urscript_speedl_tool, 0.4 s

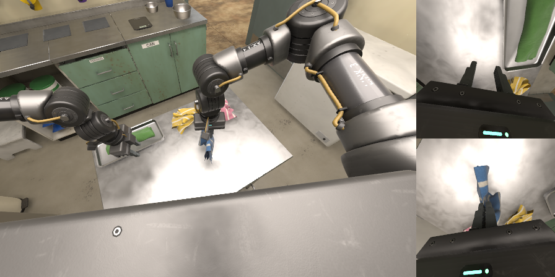R 8 528 321, 0 100 0, -100 0 -7, 4. L -300 566 271, 16 98 11, -14 -8 99, 40. Base. Head -7 60. Camera 1537, 1 87 50, 100 -1 0

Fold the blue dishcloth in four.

speedl(in_tool([0.002, -0.022, 0.000, 0.00, 0.01, -0.01]), a=5) # right
rq_move(247) # right
speedl(in_tool([0.000, 0.000, 0.000, 0.00, 0.00, 0.00]), a=5) # left
rq_move(162) # left
set_base([0.000, 0.000, 0.000])
set_head([0.00, 0.00])
